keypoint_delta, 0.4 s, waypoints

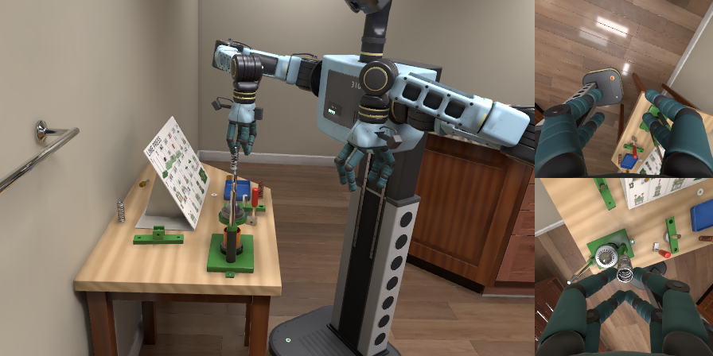R -48 379 1102, -2 100 2, 31 -1 95, 17, tips 18 -15 131, 19 18 131, -19 7 131, -19 -4 131. L 228 340 828, 1 100 0, -93 1 -36, 54, tips 18 35 131, 19 -35 131, -19 -36 131, -19 35 131. Base. Camera 1455, 2 39 92, 100 -6 0

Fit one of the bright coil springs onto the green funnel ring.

R499511501506500511497501483t500506498i500490497m500489495r500511495 L501500501498499499498500499i500500500m500501500r500500500 B501500500
